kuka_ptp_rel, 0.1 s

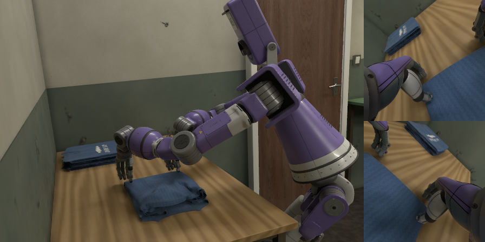R joints 88 8 -82 90 33 -103 106, 500 42 844, -10 7 -99, 84 -52 -12, 48, tips 15 15 124, 21 78 125, 4 78 125, -13 79 122. L joints 80 27 -40 60 61 -70 -29, 645 196 846, -8 8 -99, -73 67 12, 48, tips 15 -16 124, 21 -78 125, 4 -79 125, -13 -79 122. Torso joints 426. Base. Camera -104 1280 1361, 40 -89 -21, -92 -39 -7

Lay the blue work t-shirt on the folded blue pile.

R: PTP_REL {A1 -0.44, A2 -0.05, A3 -0.26, A4 -0.43, A5 -0.43, A6 0.54, A7 0.04}
R: GRIP(48.2)
L: PTP_REL {A1 -0.35, A2 -0.17, A3 -0.01, A4 -0.37, A5 -0.08, A6 0.53, A7 -0.30}
L: GRIP(48.1)
